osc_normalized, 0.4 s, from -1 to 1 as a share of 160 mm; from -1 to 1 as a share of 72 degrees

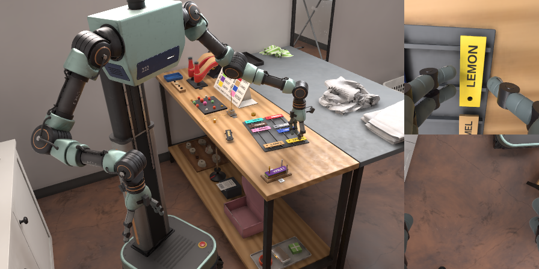R 347 -384 146, 0 0 -100, 0 100 0, 126, tips 0 -75 146, 12 74 147, -12 74 147. L 469 524 48, 0 0 -100, 79 -62 0, 34, tips 0 26 145, 12 -25 147, -12 -25 147. Base. Camera 1056 -906 976, -55 66 -51, 79 60 -7

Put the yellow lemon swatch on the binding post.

[0.000, 0.000, 0.000, 0.000, 0.000, 0.000, -1.00, 0.000, 0.000, 0.000, 0.000, 0.000, 0.000, 0.000, 0.000, 0.000, -0.003, -0.002, -0.102, 0.000, 0.000, 0.000, 0.46, 0.000, 0.000, 0.000, 0.000, 0.000, 0.000, 0.000, 0.000, 0.000, 0.000, 0.000, 0.000]
